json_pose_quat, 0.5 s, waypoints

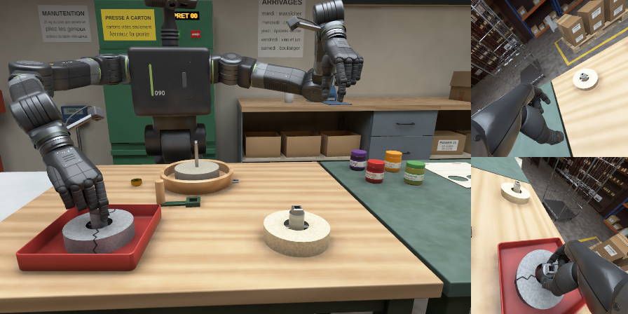R 648 -104 60, -11 13 -99, 76 65 0, 15, tips 14 27 124, 15 69 126, 6 45 63, -10 43 56, -22 42 51. L 500 428 270, -1 -3 -100, -100 -7 1, 44, tips 15 -4 125, 15 -82 126, 6 -43 75, -10 -40 66, -22 -39 59. Camera 1224 105 326, -96 11 -27, 11 99 0
{"right": {"position": [0.648, -0.104, 0.060], "rotation": [0.078, -0.419, -0.904, -0.035], "gripper": 0.015, "thumb": [0.014, 0.027, 0.124], "index": [0.015, 0.069, 0.126], "middle": [0.006, 0.045, 0.063], "ring": [-0.010, 0.043, 0.056], "little": [-0.022, 0.042, 0.051]}, "left": {"position": [0.500, 0.428, 0.270], "rotation": [0.015, 0.730, -0.683, 0.010], "gripper": 0.044, "thumb": [0.015, -0.004, 0.125], "index": [0.015, -0.082, 0.126], "middle": [0.006, -0.043, 0.075], "ring": [-0.010, -0.040, 0.066], "little": [-0.022, -0.039, 0.059]}}

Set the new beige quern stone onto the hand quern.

{"right": {"position": [0.648, -0.104, 0.105], "gripper": 0.031, "thumb": [0.015, 0.015, 0.124], "index": [0.015, 0.078, 0.126], "middle": [0.006, 0.043, 0.073], "ring": [-0.010, 0.041, 0.061], "little": [-0.021, 0.039, 0.058]}, "left": {"position": [0.592, 0.361, 0.219], "rotation": [0.031, 0.771, -0.635, 0.038], "gripper": 0.010, "thumb": [0.016, -0.033, 0.121], "index": [0.017, -0.054, 0.121], "middle": [0.006, -0.043, 0.072], "ring": [-0.010, -0.041, 0.064], "little": [-0.021, -0.039, 0.057]}}
